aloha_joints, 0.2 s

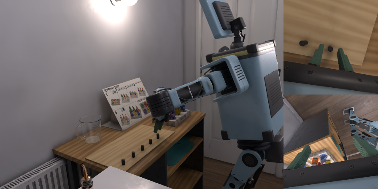R joints 145 93 -119 125 -72 93 129, 312 -394 1095, 2 25 -97, -100 8 0, 110. L joints 78 73 -87 136 51 -75 -104, 359 311 926, 32 4 -95, 13 -99 0, 36. Torso joints 493. Base. Camera -428 1278 1470, 66 -71 -26, -74 -67 -5
[1.364, 1.283, -1.526, 2.380, 0.883, -1.308, -1.817, 0.33, 2.532, 1.623, -2.070, 2.183, -1.265, 1.617, 2.259, 1.00, 0.493, 0.000, 0.000, 0.000]

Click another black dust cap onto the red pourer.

[1.319, 1.268, -1.548, 2.355, 0.824, -1.270, -1.800, 0.33, 2.533, 1.624, -2.069, 2.184, -1.265, 1.617, 2.259, 1.00, 0.493, 0.000, 0.000, 0.000]
